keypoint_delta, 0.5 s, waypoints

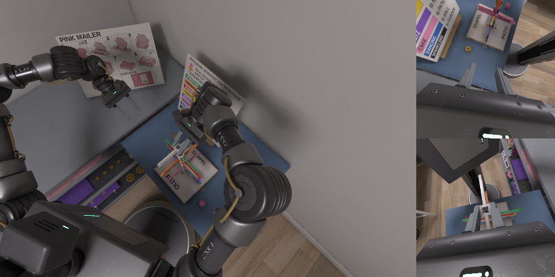R -89 631 227, -51 71 -49, -69 0 72, 22. L -300 716 409, 45 82 -36, -62 -1 -78, 44. Base. Camera 961, 2 92 38, 100 -2 0

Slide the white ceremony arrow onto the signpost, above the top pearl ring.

R500524500483500516514501484 L499501500501499499501499499 B500500501
